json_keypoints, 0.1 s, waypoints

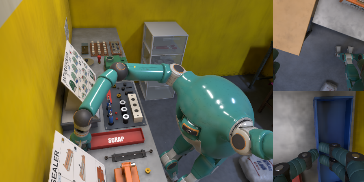R 672 -135 40, 16 -6 -98, 94 -31 17, 0, tips 0 -8 145, 12 7 146, -12 7 146. L 394 464 301, 0 0 -100, 0 -100 0, 126, tips 0 75 145, 12 -74 147, -12 -74 147. Base. Camera 738 437 862, -41 -66 -63, -88 48 7
{"right": {"points": [652.4, -127.4, 158.2, 662.5, -131.8, 38.3, 681.3, -137.9, 41.8], "thumb": [0.0, -7.6, 144.7], "index": [11.5, 6.7, 146.0], "middle": [-11.5, 6.7, 146.2]}, "left": {"points": [393.9, 464.0, 420.8, 393.9, 391.0, 300.8, 393.8, 537.1, 300.9], "thumb": [0.0, 75.2, 145.4], "index": [11.5, -74.1, 146.5], "middle": [-11.5, -74.1, 146.5]}, "base": [0.0, 0.0, 0.000]}

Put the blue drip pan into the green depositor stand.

{"right": {"points": [585.4, -122.3, 211.1, 595.5, -127.6, 91.3, 614.2, -133.7, 94.8], "thumb": [0.0, 11.5, 134.2], "index": [11.5, -8.3, 138.4], "middle": [-11.5, -8.4, 138.5]}, "left": {"points": [393.6, 464.0, 421.1, 393.6, 391.0, 301.1, 393.6, 537.1, 301.2]}, "base": [0.0, -0.1, -0.002]}
